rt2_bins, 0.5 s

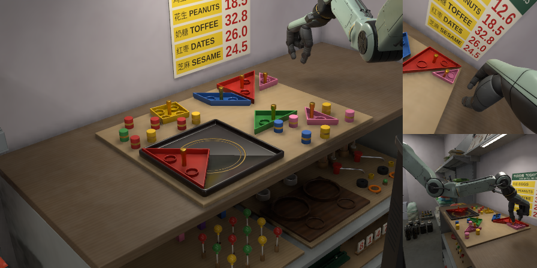R 797 152 118, 4 2 -100, 84 55 4, 13, tips 20 34 149, 20 79 150, 8 52 89, -13 48 80. Base. Camera -898 451 726, 89 2 -46, 0 -100 -4

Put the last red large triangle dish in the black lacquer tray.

0 126 154 140 128 128 133 226 128 128 128 128 128 128 128 128 128 128 128 128 128 128 128
